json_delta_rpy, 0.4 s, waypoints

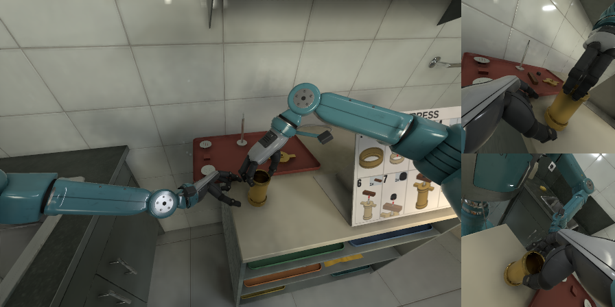R 479 -152 105, 0 -2 -100, -25 97 -2, 49, tips 15 14 125, 24 78 125, 6 78 125. L 493 -91 39, -23 -88 -42, -97 26 -1, 50, tips 15 -2 125, 15 -91 125, 6 -44 74. Base. Head -10 40. Camera 183 -15 456, 75 -13 -64, -17 -98 0

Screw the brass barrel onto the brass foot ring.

{"right": {"position": {"x": -0.3, "y": -0.5, "z": -4.0}, "rotation": {"roll": 0.5, "pitch": -0.1, "yaw": -48.2}, "grip": 0.36, "thumb": {"thumb_x": 2.2, "thumb_y": 32.5, "thumb_z": -7.9}, "index": {"index_x": -1.8, "index_y": -16.9, "index_z": -2.9}, "middle": {"middle_x": 0.7, "middle_y": -15.7, "middle_z": -4.7}}, "left": {"position": {"x": 0.4, "y": 0.1, "z": -0.2}, "grip": 0.52, "thumb": {"thumb_x": 0.0, "thumb_y": -0.1, "thumb_z": 0.0}, "index": {"index_x": 0.1, "index_y": 0.0, "index_z": 0.0}, "middle": {"middle_x": 0.0, "middle_y": 0.0, "middle_z": 0.1}}}
